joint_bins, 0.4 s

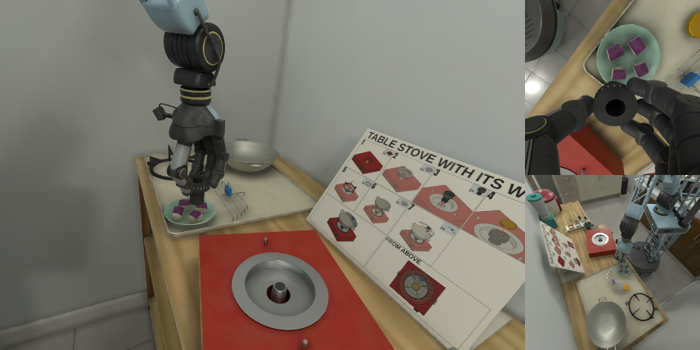R joints -31 30 17 111 -12 37 -5, 502 439 136, 2 5 -100, 50 87 5, 50, tips 0 -34 175, 30 26 177, 0 39 179, -30 23 176. Torso joints 486. Base. Camera 558 -128 415, 15 90 -41, 99 -11 12

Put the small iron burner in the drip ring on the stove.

163 119 130 133 133 130 92 60 128 128 128 128 128 128 128 128 128 128 128 128 128 128 128 128
